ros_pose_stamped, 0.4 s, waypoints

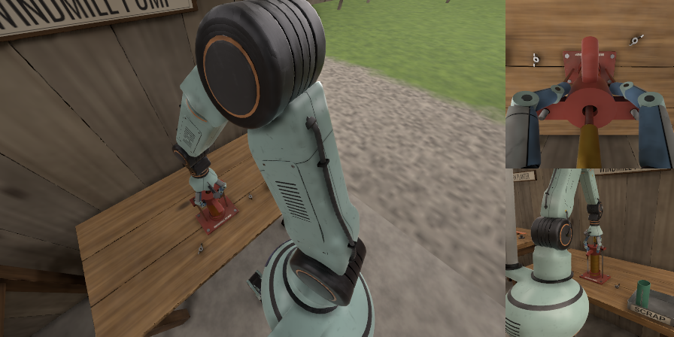R 390 86 205, 0 0 -100, 49 87 0, 68, tips 0 -41 146, 35 22 147, -37 23 147. Base. Camera 29 162 796, 47 -39 -79, -64 -77 0
pose: {position: {x: 0.3897, y: 0.0861, z: 0.2047}, orientation: {x: -0.256, y: -0.967, z: -0.002, w: 0.000}}
gripper: {position: 0.0677}
thumb: {thumb_x: 0.0000, thumb_y: -0.0407, thumb_z: 0.1462}
index: {index_x: 0.0350, index_y: 0.0216, index_z: 0.1467}
middle: {middle_x: -0.0372, middle_y: 0.0231, middle_z: 0.1467}
base: {forward: 0.0000, left: 0.0000, turn_left: 0.000}

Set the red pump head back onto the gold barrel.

pose: {position: {x: 0.3898, y: 0.0860, z: 0.2440}, orientation: {x: -0.251, y: -0.968, z: -0.002, w: 0.000}}
gripper: {position: 0.0860}
thumb: {thumb_x: 0.0000, thumb_y: -0.0506, thumb_z: 0.1462}
index: {index_x: 0.0450, index_y: 0.0266, index_z: 0.1467}
middle: {middle_x: -0.0433, middle_y: 0.0258, middle_z: 0.1467}
base: {forward: -0.0001, left: 0.0000, turn_left: 0.000}
